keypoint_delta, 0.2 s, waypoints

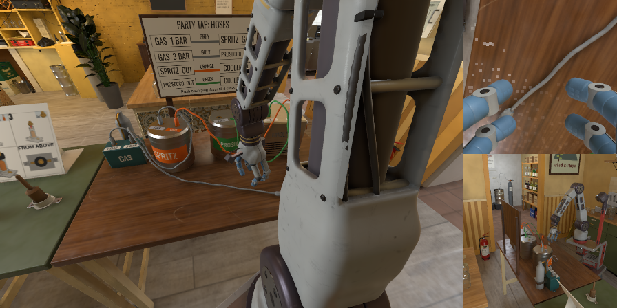R 73 440 441, 10 99 4, -57 3 82, 46, tips 19 -31 146, 18 31 147, -18 31 147, -18 -31 147. Base. Head -35 38. Camera 547, 0 62 79, 100 0 0

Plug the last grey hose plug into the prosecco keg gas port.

R544504499468504489505496516t500500500i500500500m500500500r500500500
